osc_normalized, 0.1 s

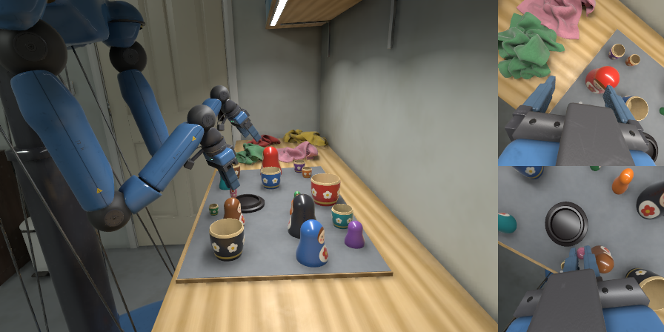R 407 31 120, 28 22 -93, 63 -77 1, 15. L 460 436 175, 51 29 -81, 50 -87 0, 94. Base. Camera 498 -786 449, -4 95 -32, 100 3 -6

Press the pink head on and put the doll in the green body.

[-0.103, 0.021, -0.030, 0.000, 0.000, 0.000, 0.99, 0.000, 0.000, 0.000, 0.000, 0.000, 0.000, -1.00, 0.000, 0.000, 0.000]
